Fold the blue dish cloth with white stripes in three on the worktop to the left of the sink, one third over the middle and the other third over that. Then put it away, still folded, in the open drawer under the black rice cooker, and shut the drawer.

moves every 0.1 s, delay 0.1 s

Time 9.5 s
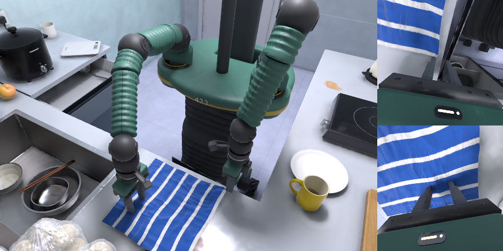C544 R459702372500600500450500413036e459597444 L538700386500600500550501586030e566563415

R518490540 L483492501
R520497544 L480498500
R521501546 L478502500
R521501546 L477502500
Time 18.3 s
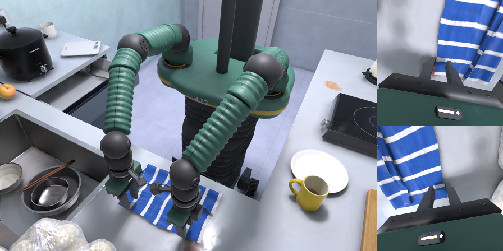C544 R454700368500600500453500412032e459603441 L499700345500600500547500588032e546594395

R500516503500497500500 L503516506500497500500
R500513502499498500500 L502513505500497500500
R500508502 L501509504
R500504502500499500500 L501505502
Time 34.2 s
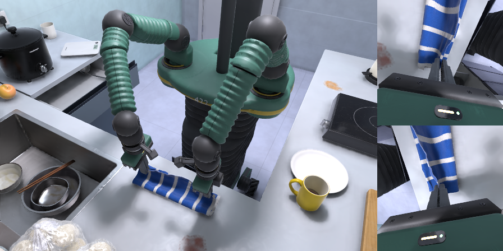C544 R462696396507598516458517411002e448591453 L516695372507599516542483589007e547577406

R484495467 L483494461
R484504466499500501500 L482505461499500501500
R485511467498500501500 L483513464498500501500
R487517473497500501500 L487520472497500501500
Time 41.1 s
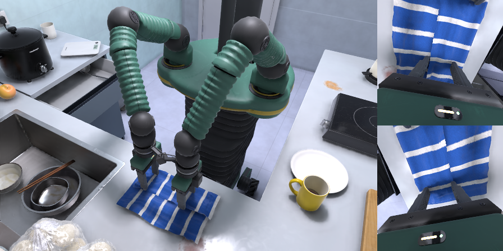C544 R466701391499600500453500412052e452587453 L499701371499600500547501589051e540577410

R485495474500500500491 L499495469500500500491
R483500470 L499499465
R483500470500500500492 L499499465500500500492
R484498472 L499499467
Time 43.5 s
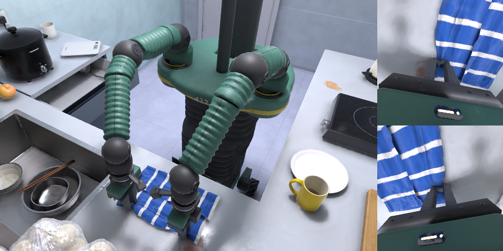C544 R453707370500600500455500411014e454608442 L498707347499600500545500589015e539594398

R502502505 L503502506501500499494
R502502505500500500495 L503502505501500499494
R503502506 L503502505
R502502506 L504502505
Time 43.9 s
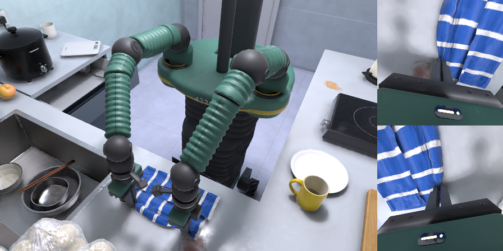C544 R454707372500600500455500411006e453606443 L499707349500600500545500589002e539593399

L503502505
R501502503
L502502502
hold
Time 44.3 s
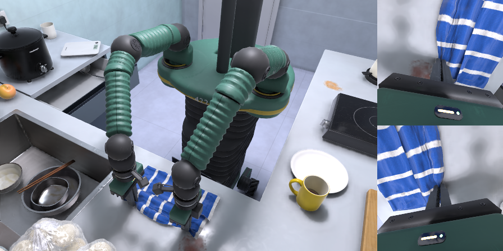C544 R455707372500600500455500411006e453605443 L499707350500600500545500589002e539592399

hold
R500494501499500501500e497499501 L502494501499500501500
R500484502498500502500 L502484501498500501500
R502469505495500503500 L503469504495500503500
R505459512492500504500 L506459512492500504500
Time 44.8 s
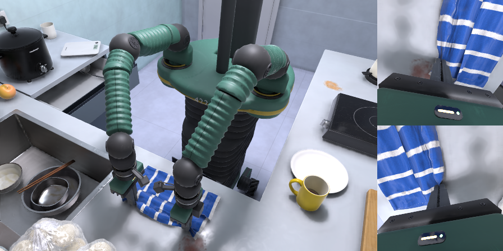C544 R455703372498600498455497411002e452599447 L499703350498600498545503589002e542585402

R511460523489500505500 L512460523489500505500
R516470532487500506500 L516470532487500506500
R517486536486500508500 L518486534485500507500
R516500535486500508500 L516501533485500507500
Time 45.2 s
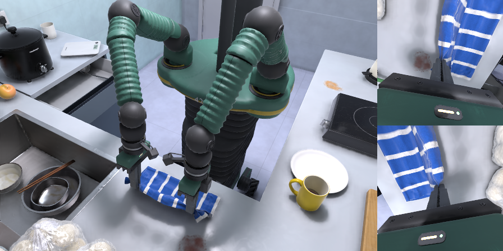C544 R459689382489597480456477413002e458574460 L504689360489597480544523587002e548566419

R514510527488500506500 L513510526489500506500
R510515519492500504500e535489497 L509514518492500504500
R508517514494500503500e533497492 L506517513493500503500
R506518515494500503500e521502490 L505518512494500503500
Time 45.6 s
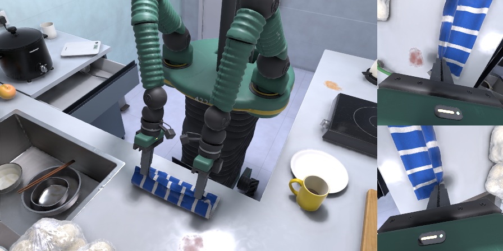C544 R464694392481592464459460418002e474567461 L509694370481592465541540582002e540564428

R506518515494500503500e500508490 L506517512494499503500
R506518513494500503515e485513489 L506517512494499503515e475515505
R503513507500501500500 L504513508499500500500e490510496
R501507502507501496532 L501507502507500496534e508502486
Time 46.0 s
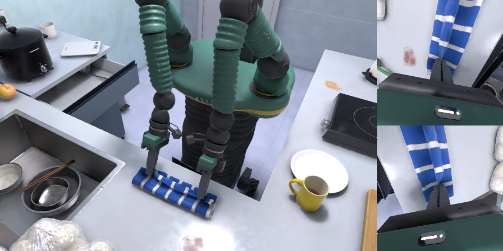C544 R467702398478588458461453421012e473571457 L512702375478588458539548579011e531569430

R500501499510500495500e519499496 L500502499510500495500e517498482
R502498497508499496500 L501500499509500495500
R501498496506500496500e491504498 L501499500508501496500
R500500499507500496503e472507500 L500498501508500496500
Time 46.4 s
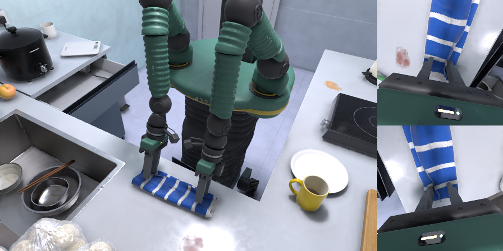C544 R467703397483594469458465416037e476571456 L511703374484594469542535584038e538568423

R502500507511500494500 L502498506511500495500
R506499514515500492500 L506499513514500493500
R510500519516500491500 L509500518515500492503
R512503521515500492500 L510503520515500493500
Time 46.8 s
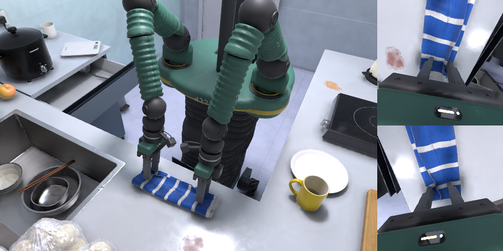C544 R468703400492599486455484412040e460575457 L513703377493599485544516588039e546568416

R510506518511500494500 L508506517511500495500
R506508512506500496500 L506509512507500497500
R503506507503500498500 L503506507
R501501503 L501500503
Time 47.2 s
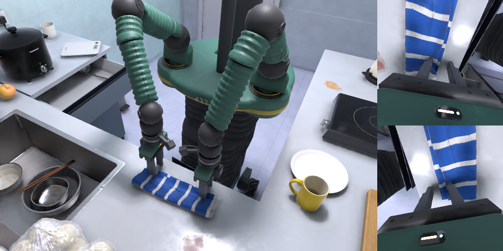C544 R472707406500600500455500411040e455580456 L516707383500600500545500589041e547571412

R500488501 L501487502
R500477501 L501476502
R500477501500506501500 L501475503
R498483500500513501500 L501479503
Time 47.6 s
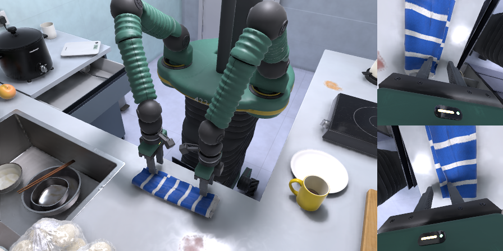C544 R472700406500600500452500412040e456576459 L516699384499600500545501589041e550567415

R497489498500517500500 L501483501
R497492497500518500500 L500485500
R496493497500519500500 L500486500
R497492498500519500500 L501486500
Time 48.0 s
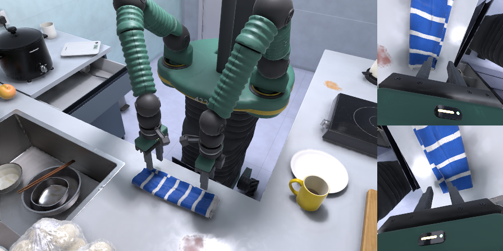C544 R470697405500600500433500426040e458574460 L516694384499600500545501589041e552564419

R497492498500519500500 L502485500
R496494497500519500500 L502485500
R496495496500519500500 L502486500
R497496496500519500500 L503486499501500500507
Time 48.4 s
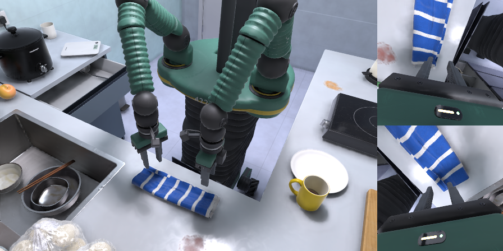C544 R469694404500600501415500448040e460573460 L517688384499600500545501589041e555561421

R497497496499519500500 L505487499
R497498497499519500503 L506488499500500500509
R498498497500519500500 L506489499
R498499497500519500500 L506489498500500500508
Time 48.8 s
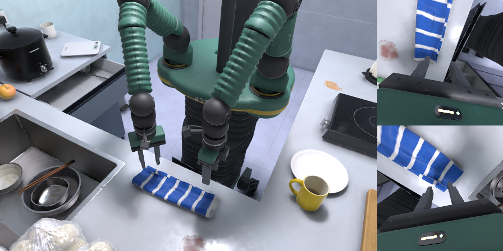C544 R467694402500600500404500474043e462572459 L519683383499600500545500589055e558559424

R498500496500519500500 L507489497
R497501496500519500503 L507489497500500500509
R497502496500519500500 L508489497
R498502496500518500500 L509489497500500499508
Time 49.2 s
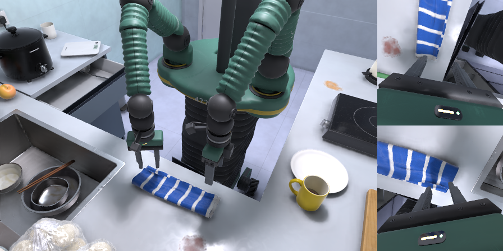C544 R466695400500600500400500506046e464573457 L522678381499600500545500589072e560557426

R498502496500518500500 L509490497
R498502496499519501503 L509490496500500500507
R498502496499519501500 L508489496
R498501497500517500500e500505496 L508490497500500500503
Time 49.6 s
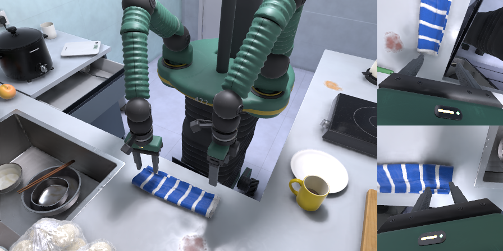C544 R465696398500600500405500530049e466575455 L525675379499600500545500589087e562556427

R498501498500513500500 L506492498
R498500499500508500500 L503494499
R499499499500504500500 L502496500
R500499501
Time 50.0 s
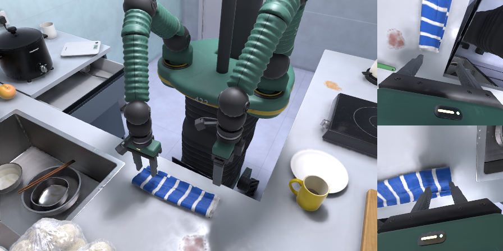C544 R464697396500600501411500546049e466576454 L528672378499600500545500589090e564555429

hold
hold
R500508500
R501518499
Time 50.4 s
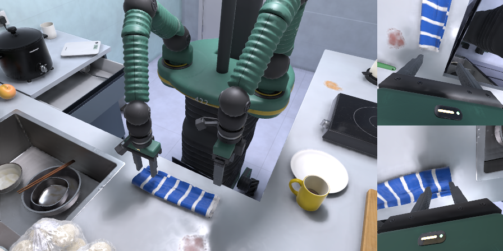C544 R464698396500600500411499546049e466577454 L528672378500600500545500589090e564555429

R501521499
R502517498
R501511499
R500506501
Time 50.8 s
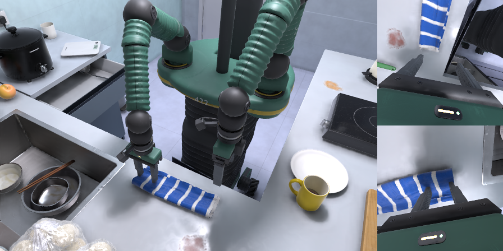C544 R465706395500600501411499546049e466582450 L528672378500600500545500589090e564556429

R500502502
R501500501499500500490
R502500500
R504500499500500500490
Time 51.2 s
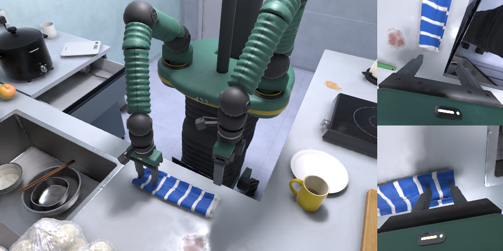C544 R465707395499600500411500546039e466582450 L528672378500600500545500589090e564556428

R505500499
R506500499500499500490
R506500499
R506500499500500499490
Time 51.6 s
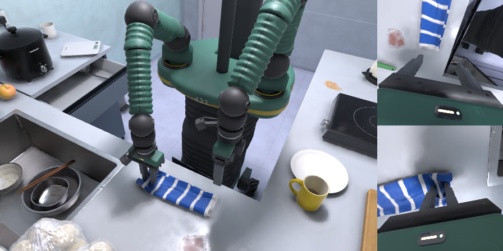C544 R467707394499600500411499545021e467582449 L528672378500600500545500589090e563556428

R506500498
R506500498500500500494
R506500498500500500494
R506500498
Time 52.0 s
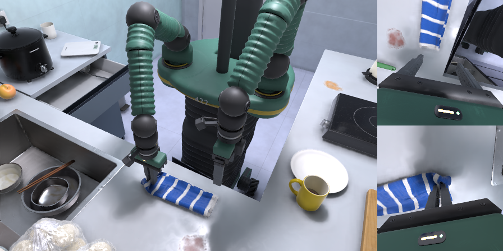C544 R469707393499600500411499546007e468583448 L528672378500600500545500589090e563556428

hold
hold
R501500501
hold
hold
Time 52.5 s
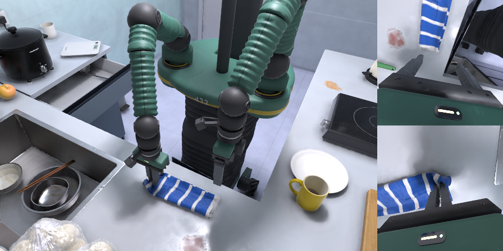C544 R470707393499600500411499546007e469583448 L528672378500600500545500589090e563556428

R501493501
R501483501
R500470501
R499459503
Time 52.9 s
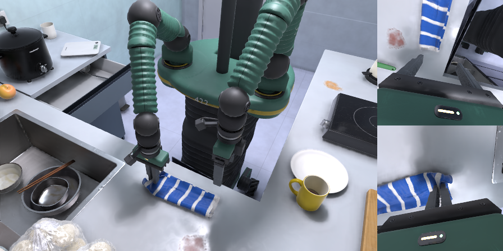C544 R471700392500600500411500546007e469579450 L528672378500600500545500589090e564556428

R496453506500501500500
R492452509500503500500
R485453514501506500500
R481453519501510499500
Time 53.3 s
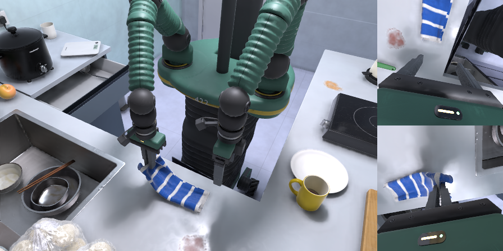C544 R467681396499600500413500550007e470568461 L528672378500600500545500589090e564556428

R477454522500511499500
R476455524500511500500
R475456526501512500500
R474458528501512500500
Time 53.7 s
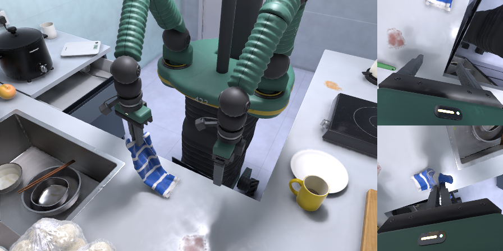C544 R457662405500600499423500563007e471558475 L528672378500600500545500589090e564556428

R472462530501512500500
R470466533501512500500
R468472537501513500500
R468476540501514501500
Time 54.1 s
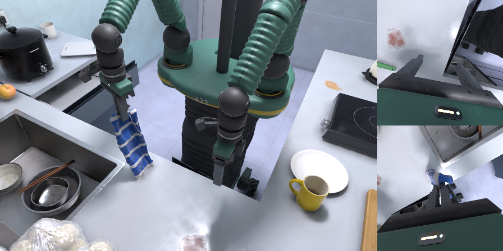C544 R443646421500600500437500578007e474553487 L528672378500600500545500589090e564556428

R468482542501514502500
R467487544501514502500
R467492546501514502500
R468495546501513502500
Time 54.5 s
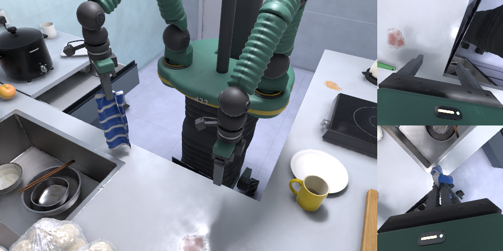C544 R431642437497600500453498588007e477550497 L528672378500600500545500589090e563556428

R468497546501513502500
R468497546501513502500
R469498546501513502500
R468498546500513502500
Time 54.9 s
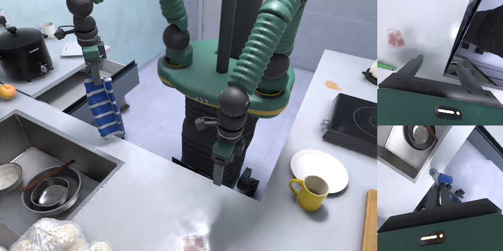C544 R416641459495600502473497596007e479549502 L528672378500600500545500589090e563556428

R468498546500513502500
R467498545501513502500
R466499544501514502500
R465500543501514502500
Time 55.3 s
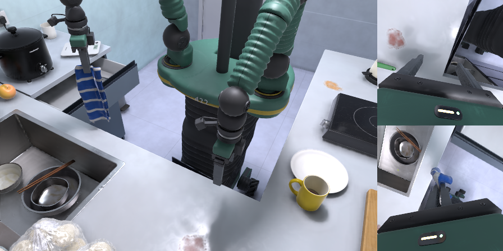C544 R403641475494600503490497599007e476549503 L528672378500600500545500589090e563556428

R465500543501513502500
R464500542501513503500
R463501541500512503500
R462501540500511503500e473508502
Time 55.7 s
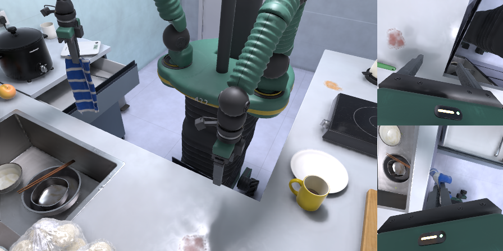C544 R387642493492600504509496600006e467551503 L528672378500600500545500589090e563556428

R460502538500511503500
R459503537500512504500
R459503536500512504500
R459503535500511504500
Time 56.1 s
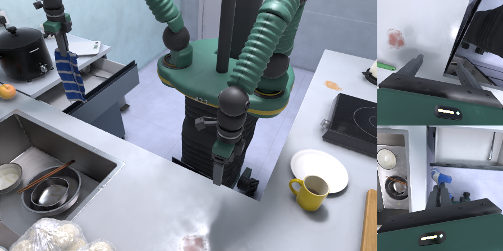C544 R370644509489599506526497596006e453557504 L527672378500600500545500589090e563556428

R459504535500511504500
R458506534500512504500
R460513532499513504500
R463522529499512503500
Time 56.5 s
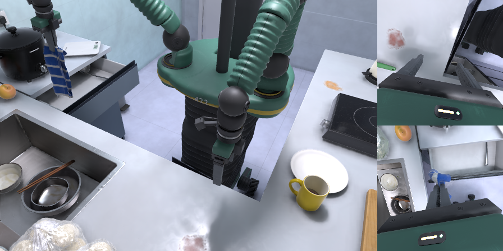C544 R350649526487599508545499589005e437567507 L527672378500600500545500589090e563556428

R472534523499508501500
R481543516498503499490
R489549508498501497500
R496552503498500497500
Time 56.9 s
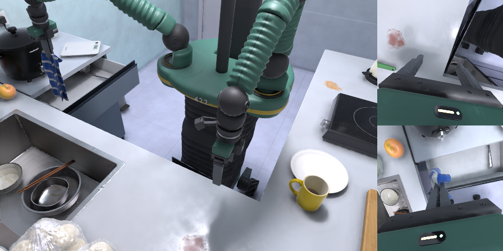C544 R342669532491599506550499587004e425582511 L527672378500600500545500589090e564556428

R501553503498500497500
R505551508498500497500
R509546517498500499500
R512540524
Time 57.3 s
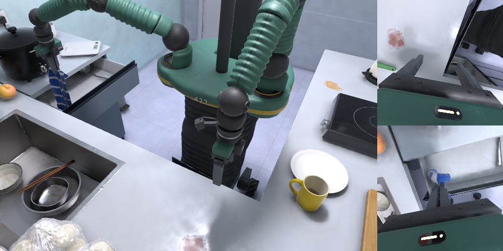C544 R343688536494600504550499587004e419592515 L527672378500600500545500589090e564556428

R515536529
R516534531
R516533532
R517533533
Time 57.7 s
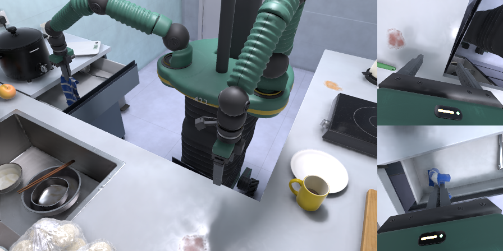C544 R349704549494600503549500587004e418597522 L528672378500600500545500589090e564556428

R518532533501500501500
R518530533
R518528532
R517525531
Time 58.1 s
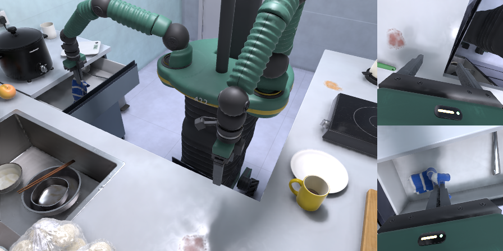C544 R357718563493600504549500587004e417603531 L527672378500600500545500589090e564556428

R517523529
R517523529
R517522529
R517521529
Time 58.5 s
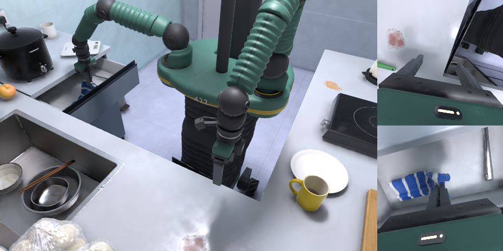C544 R363729575493600504549500587004e419610540 L527672378500600500545500589090e564556428

R518521529
R517522529501500501500
R513522523
R509521514
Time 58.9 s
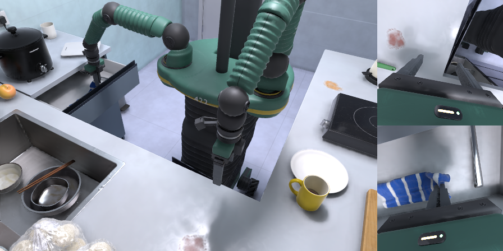C544 R370739587493600504549500587004e421619548 L528672378500600500545500589090e564556428

R504520504
R500517498
R498512496
R499507497500501501510
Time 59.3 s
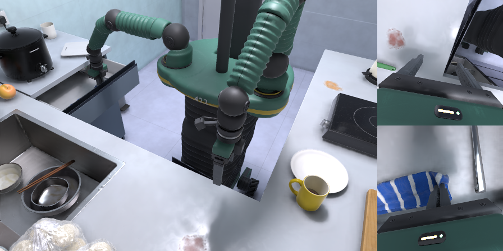C544 R370747587493600505549499587004e421626549 L527672378500600500545500589090e563556428

R502502502500501501508
R505499506500500500517
R507498509
R507498509500500500517
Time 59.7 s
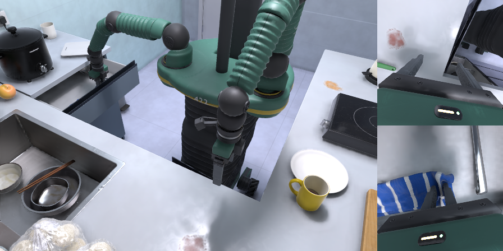C544 R371748589493600505549500587025e422627550 L527672378500600500545500589090e563556428

R506498509
R506498509500500500512
R506498509
R505498509
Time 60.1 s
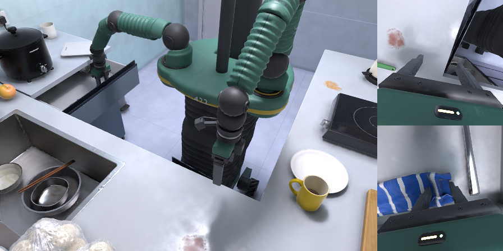C544 R373748593493600505550500587050e423627552 L527672378500600500545500589090e563556428

R504498506
hold
hold
hold
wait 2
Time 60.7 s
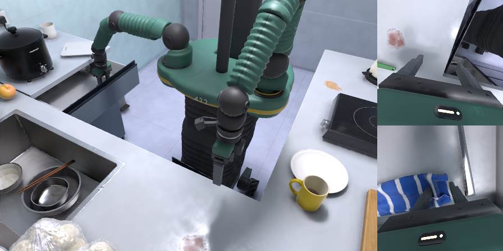C544 R374748594493600505550499587050e424628553 L527672378500600500545500589090e563556428

R502498499
hold
hold
hold
R502488500499500500500
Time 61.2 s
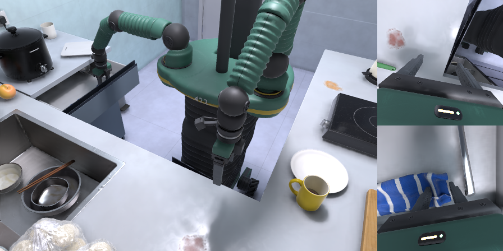C544 R374748594493600505550499587050e424627553 L527672378500600500545500589090e563556428

R503475500499500499500
R504460499499500498500
R505451498498500497500
R505446497498500497500
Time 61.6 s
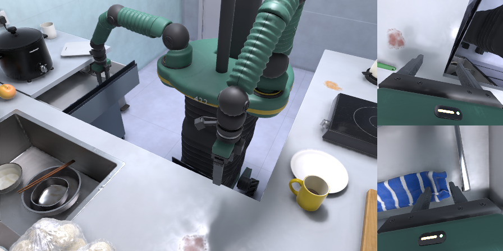C544 R375736594494600504550500587050e424614552 L527672378500600500545500589090e563556428

R507447496498500497497
R515451490498500496500
R524458484498500496494
R534471477
